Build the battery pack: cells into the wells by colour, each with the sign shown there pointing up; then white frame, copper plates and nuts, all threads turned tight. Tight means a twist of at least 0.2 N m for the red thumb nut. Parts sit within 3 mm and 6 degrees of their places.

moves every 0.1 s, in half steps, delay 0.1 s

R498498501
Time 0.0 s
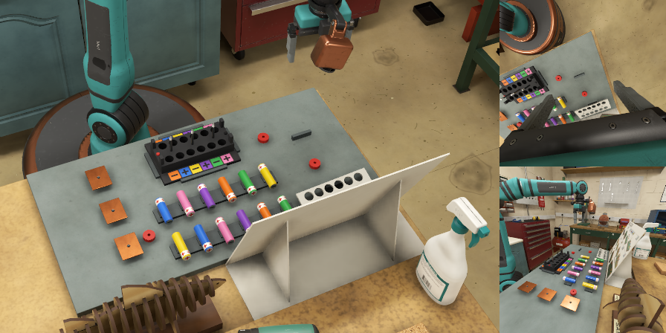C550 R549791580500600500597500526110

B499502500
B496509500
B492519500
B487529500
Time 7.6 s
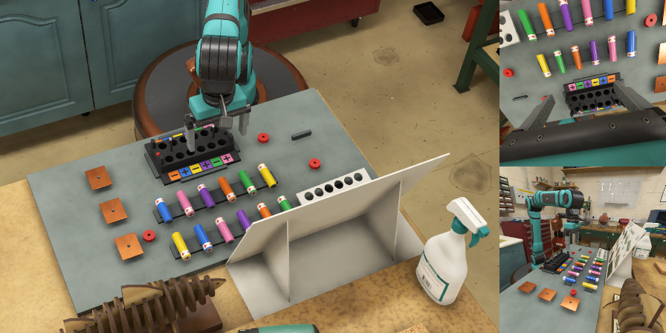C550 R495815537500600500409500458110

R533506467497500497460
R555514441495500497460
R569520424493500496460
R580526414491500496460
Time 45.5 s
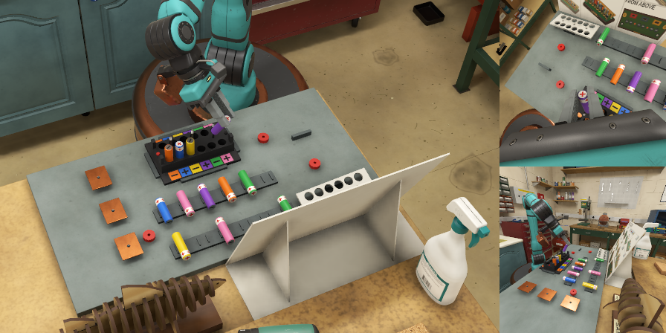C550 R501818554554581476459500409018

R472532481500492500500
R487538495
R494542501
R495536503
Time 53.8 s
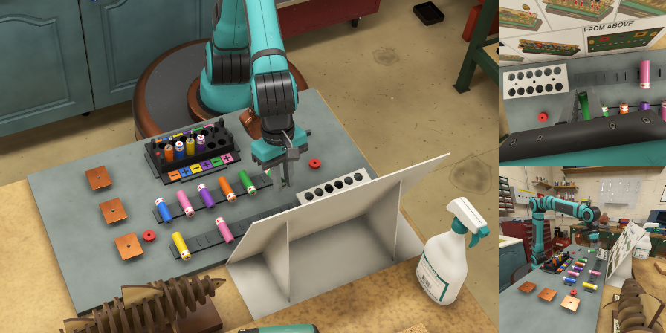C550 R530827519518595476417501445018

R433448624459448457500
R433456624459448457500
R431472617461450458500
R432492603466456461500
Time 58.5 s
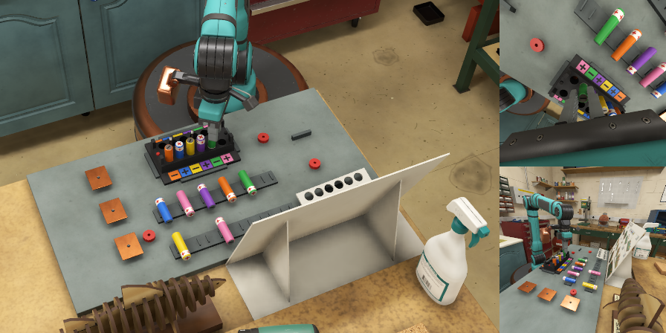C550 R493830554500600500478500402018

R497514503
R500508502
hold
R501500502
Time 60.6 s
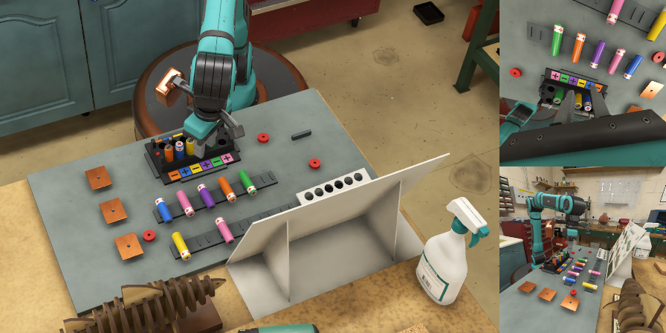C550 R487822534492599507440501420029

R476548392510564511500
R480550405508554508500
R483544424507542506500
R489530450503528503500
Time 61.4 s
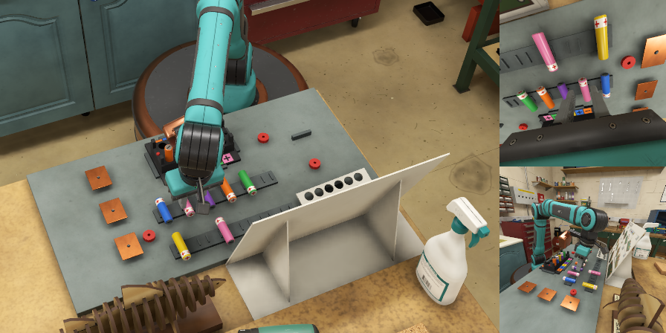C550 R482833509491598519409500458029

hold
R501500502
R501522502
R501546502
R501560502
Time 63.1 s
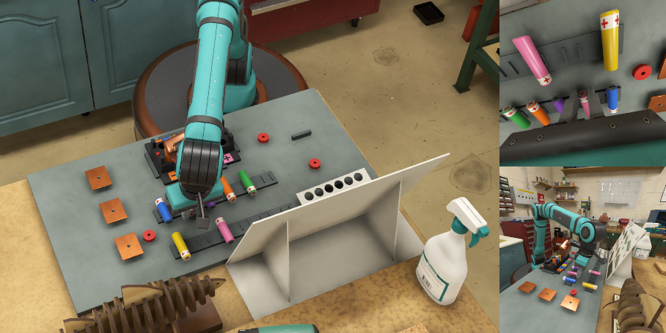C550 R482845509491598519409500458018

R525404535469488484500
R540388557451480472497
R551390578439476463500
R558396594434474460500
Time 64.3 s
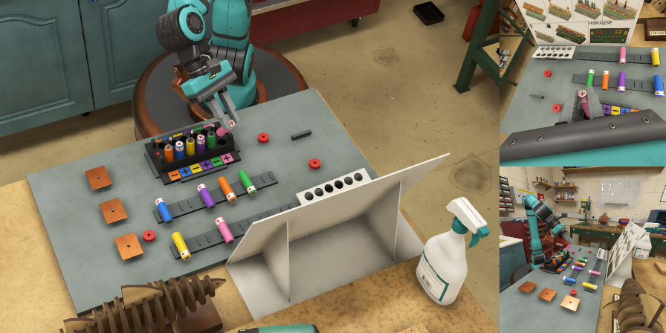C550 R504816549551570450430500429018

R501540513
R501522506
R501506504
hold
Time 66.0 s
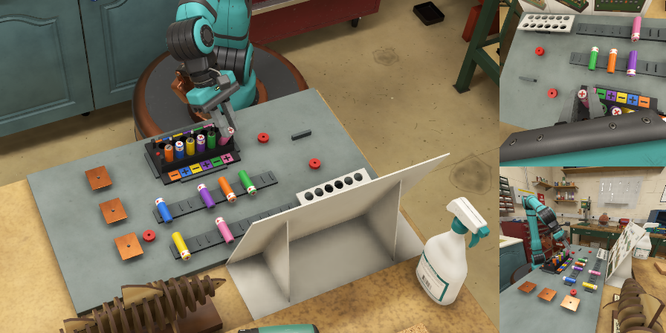C550 R503827553540584463432500427018

R494502509549502553500
R494500507547500552500
R492500508534488539500
R490500508519470523500
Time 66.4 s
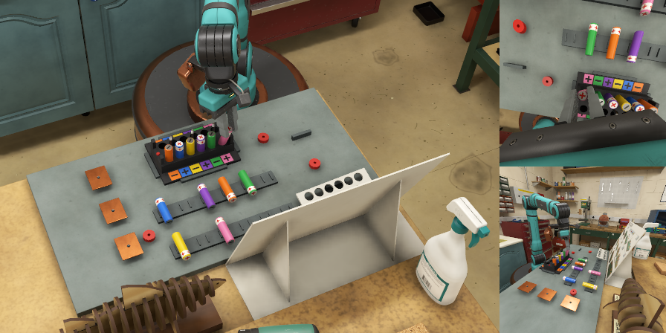C550 R501828555509599491432500427018

R489502512508452508500
R489506514501440502500
R489510514500436500500
R489514512500438500500
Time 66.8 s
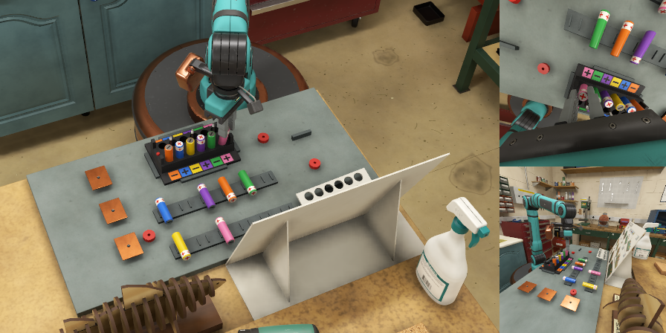C550 R500829556500600500449500414018

R492516508500454500500
R495516505500472502500
R499512504
R500508502
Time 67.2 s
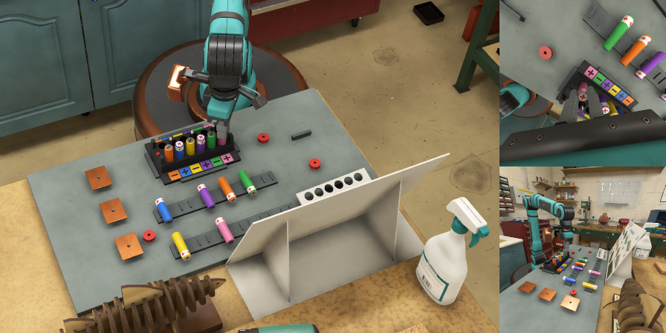C550 R498832557500600500476500403018

hold
hold
R500498502
hold
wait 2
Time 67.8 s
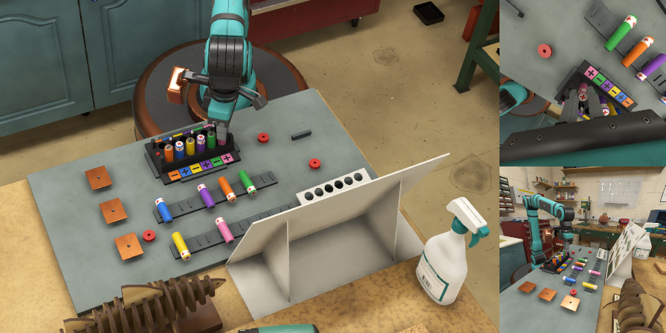C550 R498832557500600500477500403018

R501498502500500500510
R501500502500500500504
hold
R501490502
R500474502
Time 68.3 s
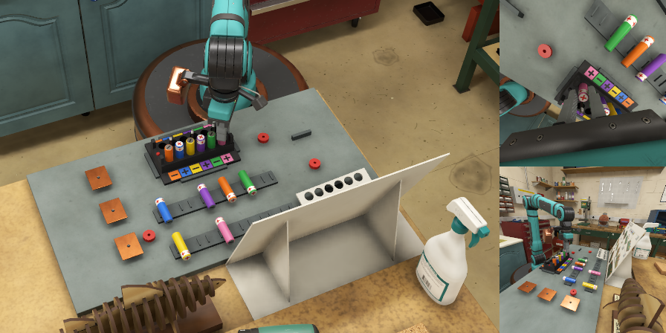C550 R498833557500600500477500403022

R500452502
R500438500
R500444482499510498500
R500462457499524498507
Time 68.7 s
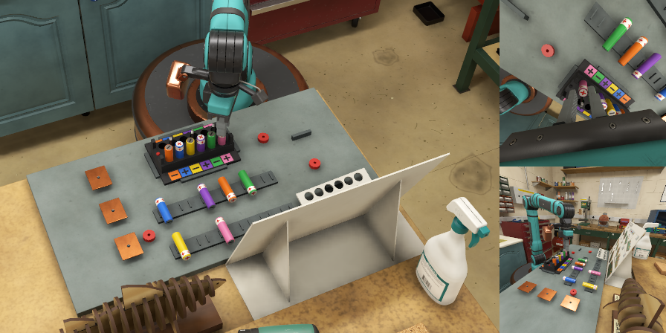C550 R498827557500600500477500403022

R500480422497544495500
R500488395497558493500
R498494378496568493500
R498500372496570493500
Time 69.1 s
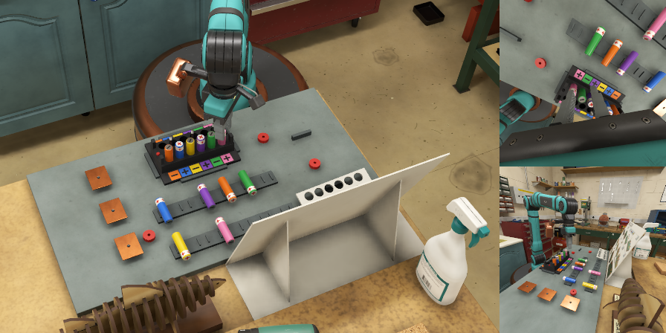C550 R498822547502600499459499409029

R498514370495568495500
R498526372495564495500
R499540376495560495500
R497550382493556494500
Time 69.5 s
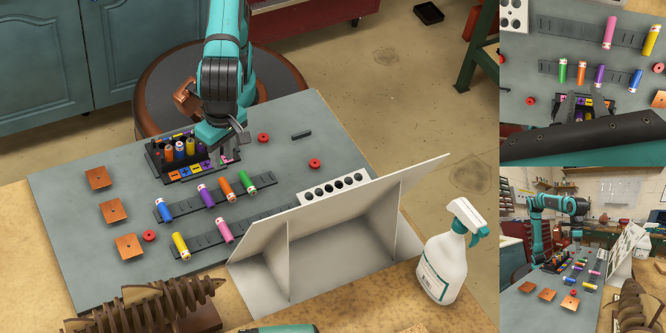C550 R498824526504600496428500431029

R499548401493546496500
R498540421494536499500
R499524452496522499500
hold
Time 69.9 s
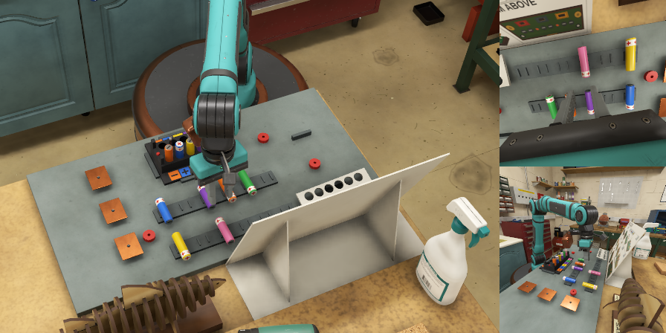C550 R497832508504600492412500453029

hold
hold
hold
hold
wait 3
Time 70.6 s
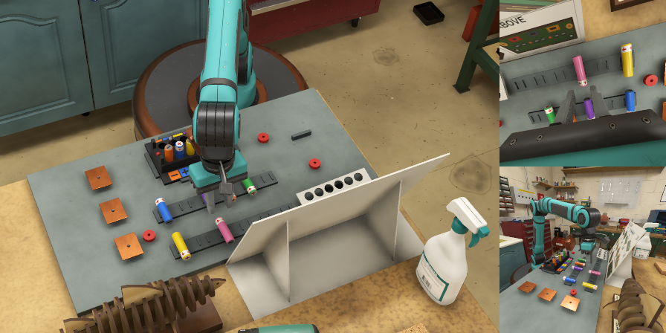C550 R497833505504599490409500458029

R502522500
R500546500
R500562500
R500558500500500500497
R500538502
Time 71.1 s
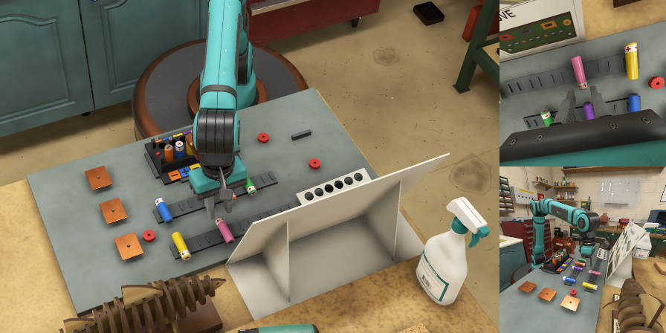C550 R497838505504599490409500458029

hold
R501506502
R501500502
hold
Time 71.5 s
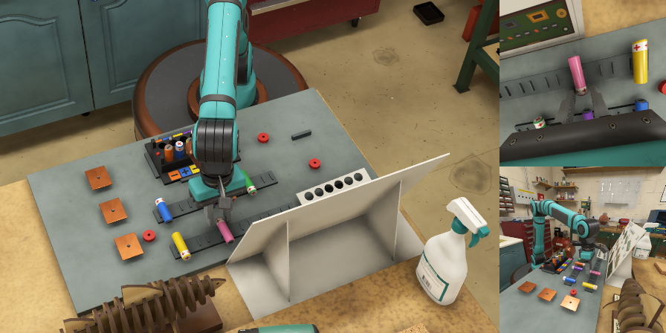C550 R497844505504599491409500458027

R501498502500500500497
hold
R501496502500500500497
hold
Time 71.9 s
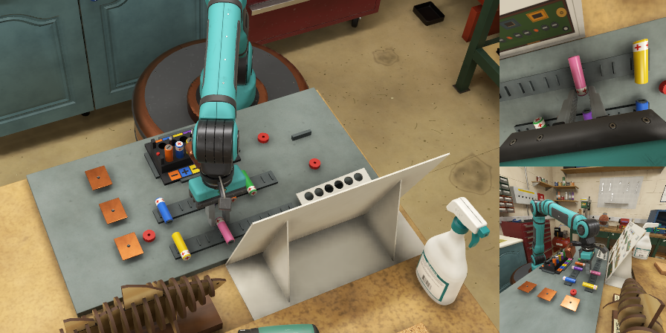C550 R497845505504599491409500458023

R501496502500500500497
hold
R501498502500500500497
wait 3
R498470508501498502500
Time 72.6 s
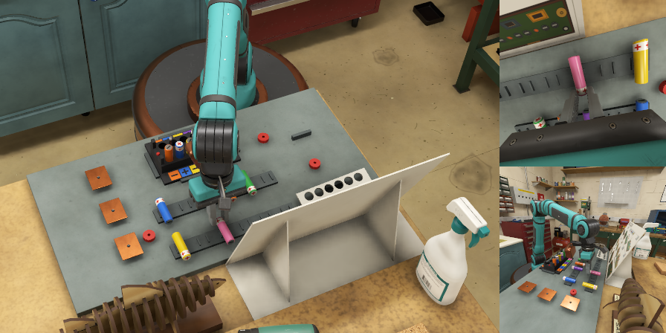C550 R497845505504599491409500458018

R496442518507494506500
R485410544521482515500
R477396571535470525500
R470392592546460531500
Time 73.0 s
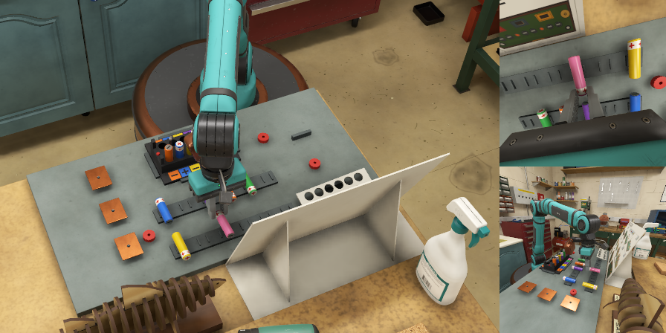C550 R496838507502600494411499455018

R470396602549456534500
R472408608547458536500
R475422613542462539500
R478440618538464540500
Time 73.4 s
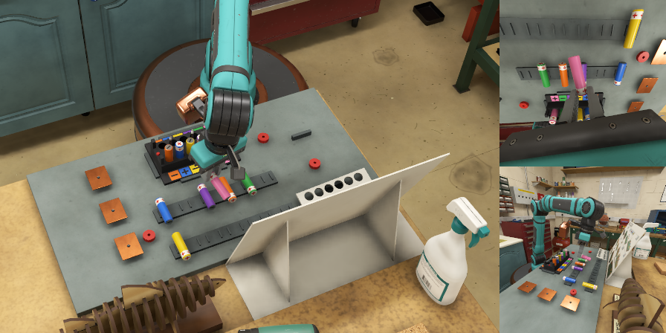C550 R491822522483597517424498436018

R479456622532466538500
R481464623530468538500
R483470623528468538500
R487472622526468539500
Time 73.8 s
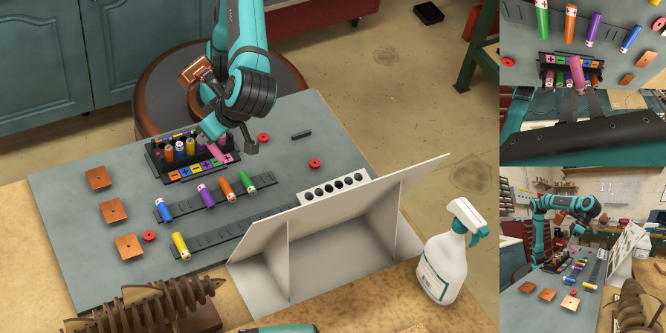C550 R487814541459586529438497422018

R490474621526468539500
R491480617524470537500
R493492607525472535500
R496524579520476529500
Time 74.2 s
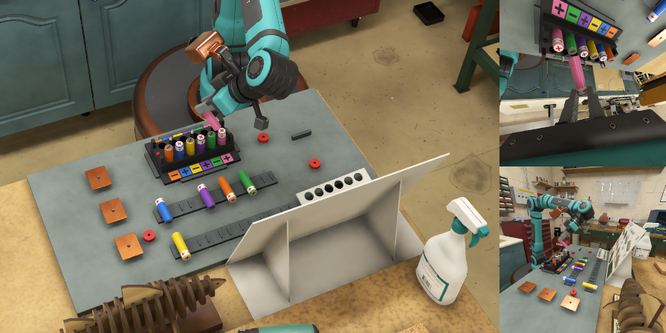C550 R485810560436571531454497412018

R499552547513482522500
R501570521509488514500
R503566507504492509500
R501544502
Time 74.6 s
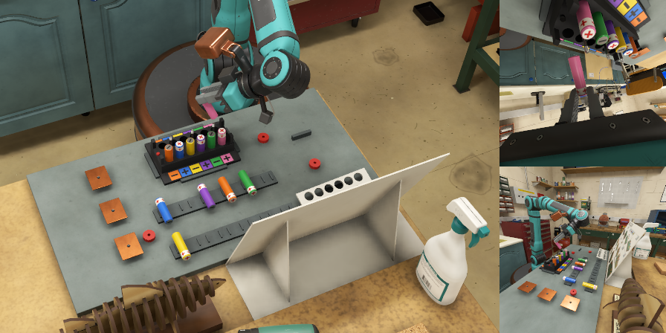C550 R485816570424558529464500407018

R501522502
R500506502500500500500
hold
hold
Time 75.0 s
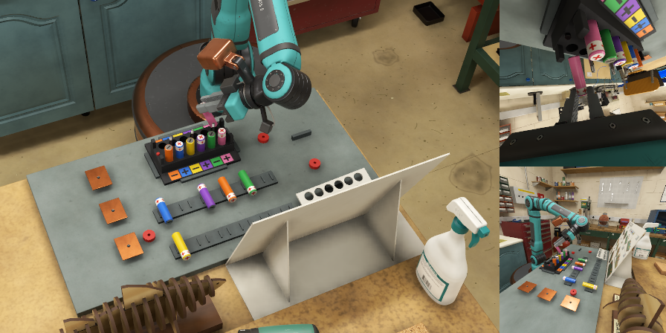C550 R485822570422556528466500406018

hold
R501512502
R504526501
R506530499
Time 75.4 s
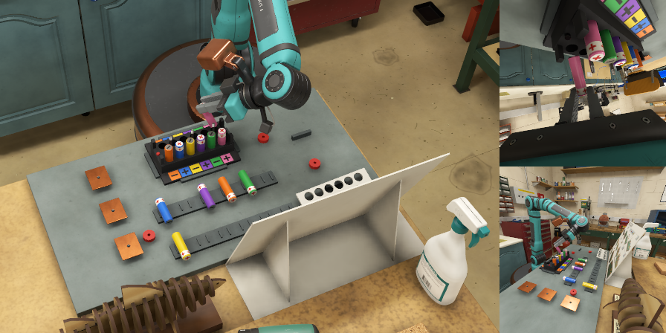C550 R485823570422556528466500406018

R506522499
R506510499497500493500
R506504499494500482500
R508502500489500469500
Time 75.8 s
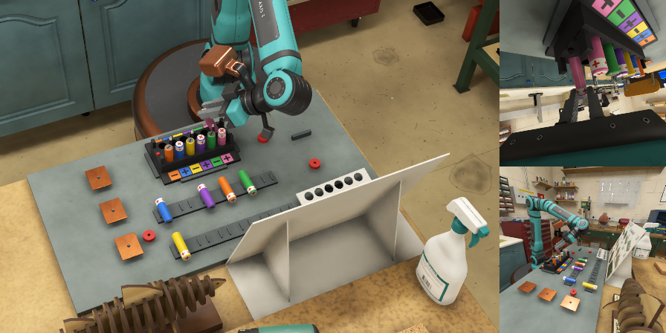C550 R486827569422556528466500406018

R509502498484500457500
R511502498481500448508
R511502498479500443500
R511500498477500441500
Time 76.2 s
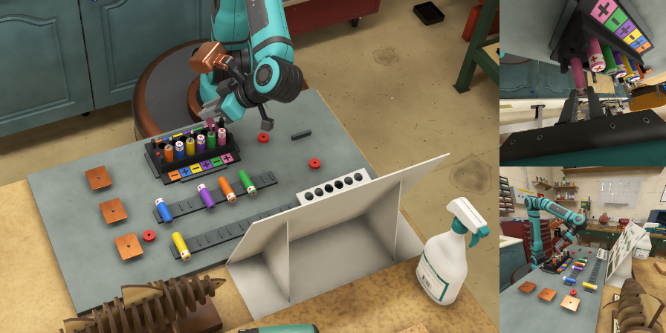C550 R487827569435572524466500406018

R509500498477500439500
R508500500478500437500
R508498500476500437500
R508498500476500437500
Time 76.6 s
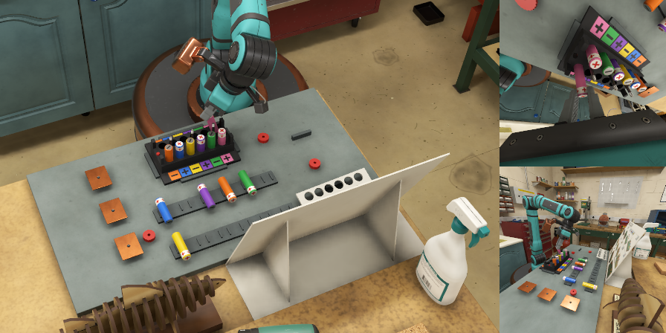C550 R488828568459590515466500406018

R508496500476498439500
R509498498482494455500
R511498496490490473500
R514502495496484491500
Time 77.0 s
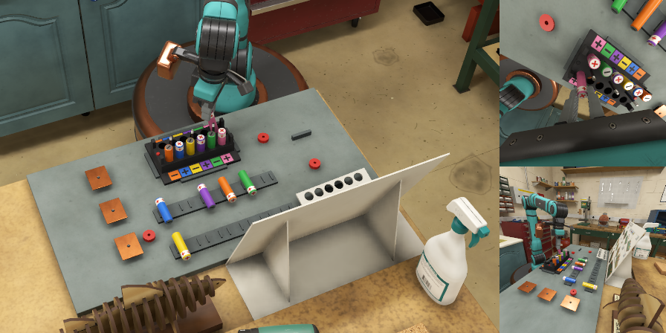C550 R489828568496600502467500406018

R515504495500482498500
R515510497500478500500
R515512499500480500500
R510514500500484500500
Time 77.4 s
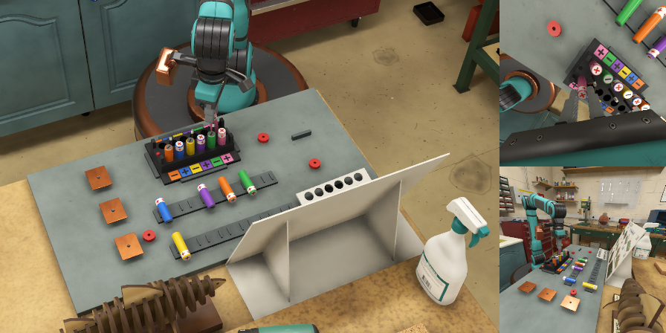C550 R491829567499600500474500403018

R506514499
R504512501
R502510500
R501504502499500498500
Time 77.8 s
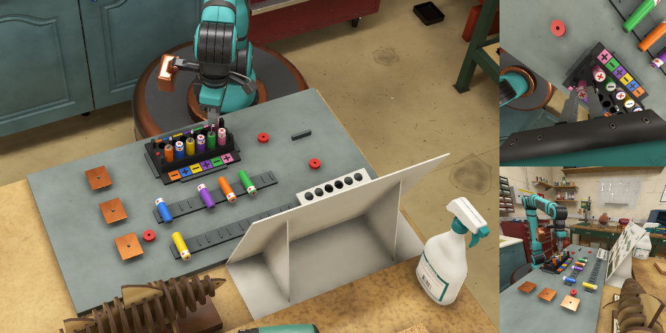C550 R493832567499600500483500402018

hold
hold
R501500502500500500500
hold
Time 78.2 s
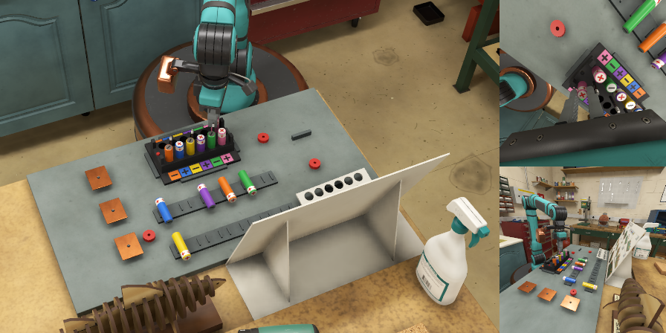C550 R493832567500600500483500402018

hold
R500500502500500500510
R500500502500500500504
R500492502
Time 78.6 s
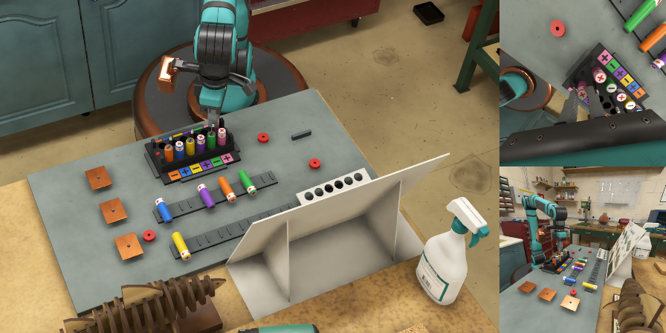C550 R493832567500600500483500402026

R500478500
R501458502
R501442504
R505442495500508500500
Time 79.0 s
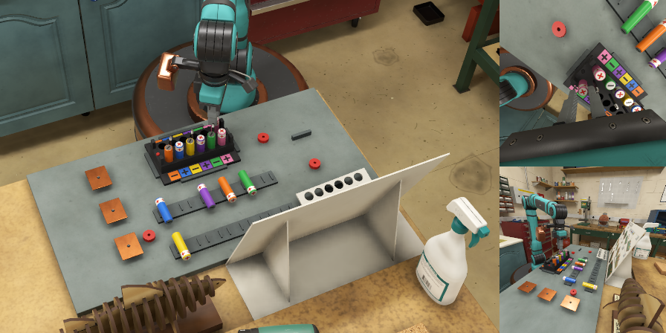C550 R493829567500600500483500402022

R513458480501524502500
R524476458501544504507
R537490441503562505500
R544498428503574505500
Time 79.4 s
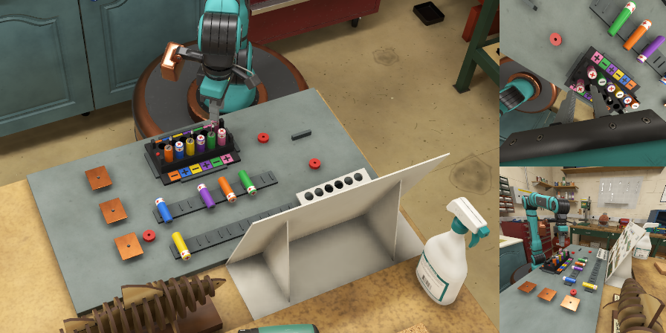C550 R495823563498600501469500405029

R547508423503582505500
R550524419505584505500
R551540416505584505500
R550552421505576505500
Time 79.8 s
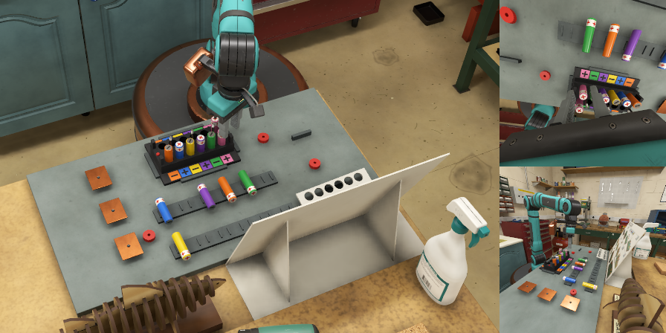C550 R503824550496600504430500428029

R541554432503564503500
R530540454501544502500
R516524475
R508508492500510500500
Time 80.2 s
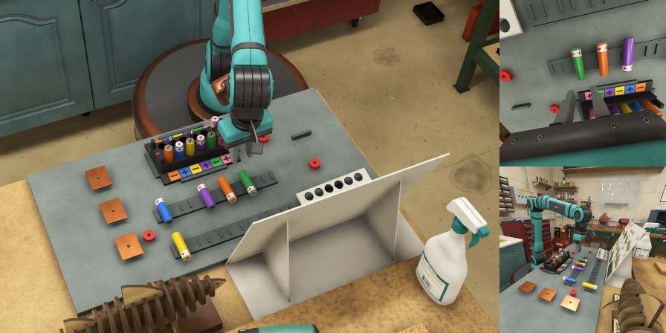C550 R509833539496600508410500456029

hold
hold
hold
R500522502
R500548502
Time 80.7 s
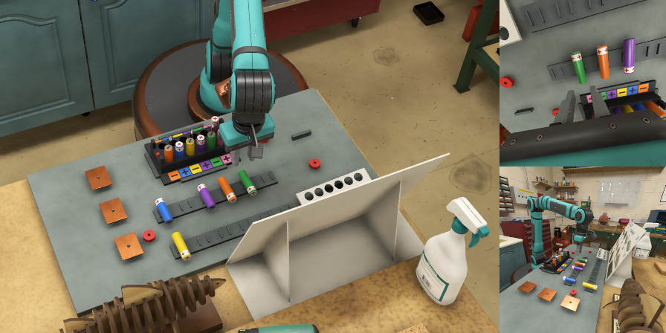C550 R510834539496600508409500458029

R500562502
R500560502500500500497
R500538502
R501520504500500500497
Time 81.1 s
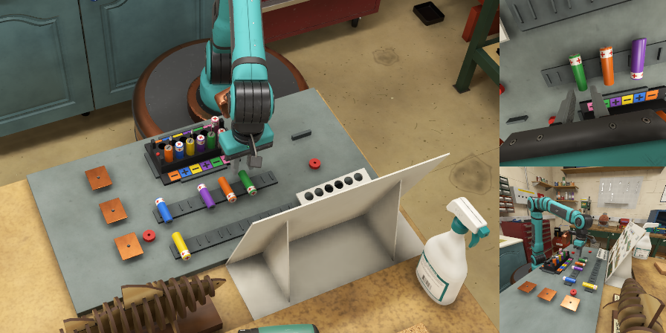C550 R509842539496600508409500458026

hold
R501500502500500500497
hold
R500498502500500500497
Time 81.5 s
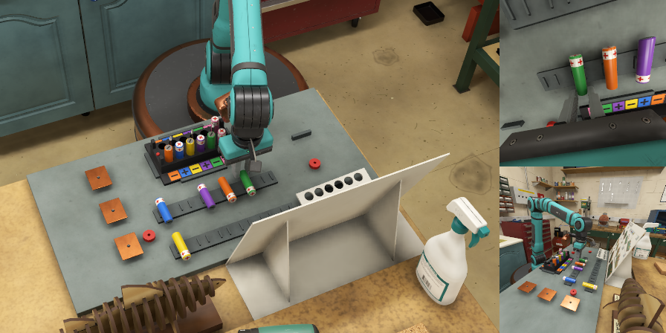C550 R509845539496600508409500458020

hold
hold
R500498502500500500497
hold
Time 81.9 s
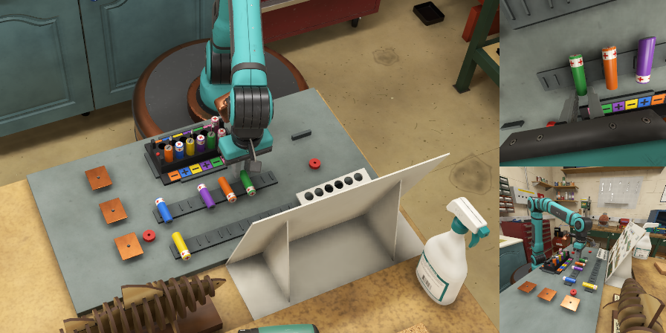C550 R509845539496600508409500458018

hold
hold
R497468505501496502500
R489438510509492506500
R472406524523478516500
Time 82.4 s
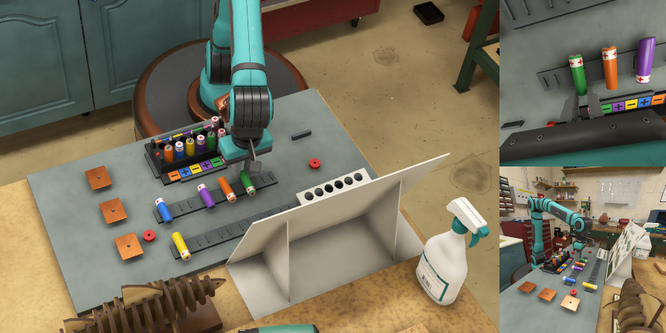C550 R509844539496600508409500458018

R452390538537466525500
R437388549547456534500
R429392555552452541500
R426406562550452547500
